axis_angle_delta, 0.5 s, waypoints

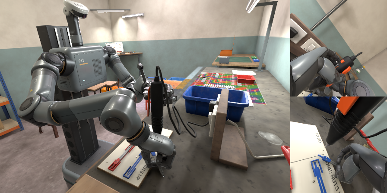R 694 -346 8, -1 -1 -100, 84 54 -2, 0, tips 17 34 108, 24 53 109, 6 45 63, -13 39 58. L 657 -275 200, 13 -99 3, -99 -14 -2, 40, tips 17 -21 124, 26 -77 125, 6 -77 125, -14 -43 57. Base. Camera 816 -664 370, -42 83 -37, 90 43 -5

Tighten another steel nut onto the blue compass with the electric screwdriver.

right position: 0.0 0.0 0.0; gripper: 0.0; thumb: 0.1 0.8 -0.4; index: -0.1 -0.7 -0.5; middle: 0.0 0.0 0.0; ring: 0.0 0.1 0.0
left position: -0.1 0.1 -1.0; rotation: -0.74 -0.67 -0.05 0.1; gripper: 2.5; thumb: 0.3 -2.2 -0.5; index: -0.1 1.1 -0.2; middle: 0.0 1.0 -0.3; ring: 0.0 0.0 0.0
